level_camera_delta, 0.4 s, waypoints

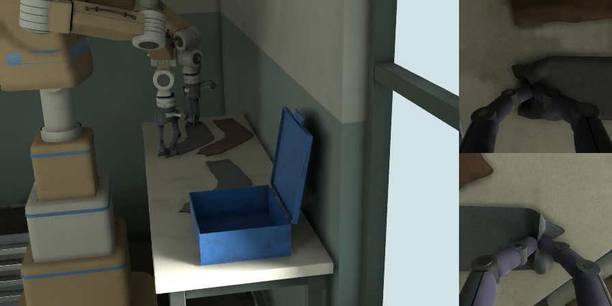R -221 682 1934, 0 100 0, -64 0 -77, 0, tips 0 -6 146, 0 10 147. L -154 682 2230, 0 100 0, 28 0 -96, 0, tips 0 6 147, 0 -10 147. Base. Camera 700, -1 34 94, 100 4 0

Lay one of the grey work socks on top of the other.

R501478502t500534475i500451460 L500478498500500500500t500465474i500549459 B500500500
